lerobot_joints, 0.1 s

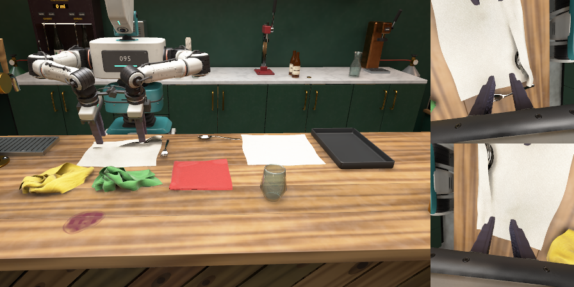R joints 94 9 -95 61 111 -101 -37, 471 -46 995, -35 -1 -94, 94 1 -35, 33. L joints 95 20 -95 70 111 -101 -39, 469 114 1001, -34 -1 -94, -94 -1 34, 32. Torso joints 399. Base. Camera 1599 353 1463, -91 3 -40, 3 100 1
{"right_j1.pos": 94.1, "right_j2.pos": 8.6, "right_j3.pos": -94.5, "right_j4.pos": 60.7, "right_j5.pos": 111.3, "right_j6.pos": -101.3, "right_j7.pos": -37.4, "right_grip.pos": 26, "left_j1.pos": 95.1, "left_j2.pos": 20.5, "left_j3.pos": -94.7, "left_j4.pos": 70.0, "left_j5.pos": 111.2, "left_j6.pos": -101.4, "left_j7.pos": -38.7, "left_grip.pos": 25, "t1.pos": 399.0, "forward.pos": 0.0, "left.pos": 0.0, "turn_left.pos": 0.0}

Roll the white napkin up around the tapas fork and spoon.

{"right_j1.pos": 94.1, "right_j2.pos": 8.4, "right_j3.pos": -95.1, "right_j4.pos": 59.9, "right_j5.pos": 108.3, "right_j6.pos": -98.5, "right_j7.pos": -38.2, "right_grip.pos": 26, "left_j1.pos": 95.8, "left_j2.pos": 19.5, "left_j3.pos": -96.7, "left_j4.pos": 68.7, "left_j5.pos": 109.0, "left_j6.pos": -98.2, "left_j7.pos": -40.1, "left_grip.pos": 27, "t1.pos": 398.2, "forward.pos": -0.1, "left.pos": 0.0, "turn_left.pos": 0.0}
